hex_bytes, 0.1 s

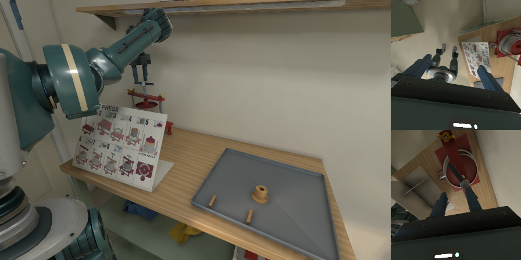R -277 187 935, 0 100 0, 65 0 76, 43. L -626 -31 640, 0 100 0, 81 0 59, 110. Base. Camera 522, 1 45 89, 100 -2 0

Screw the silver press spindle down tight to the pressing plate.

77B70E7FC8008008009C0800800800800800800000800800800
